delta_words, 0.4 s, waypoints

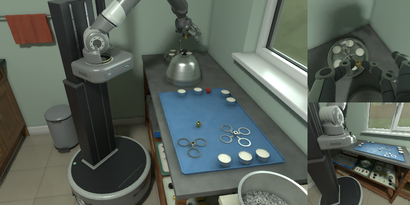R 229 481 1675, 25 79 56, 91 0 -42, 14, tips 0 -21 175, 30 95 176, 0 17 177, -30 95 176. Base. Camera 1508, -1 54 84, 100 2 0

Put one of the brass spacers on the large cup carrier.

R left 26 down 16 away 87 tipaway 0 close 14t500510496i500500500m500485495r500500500 B500500500
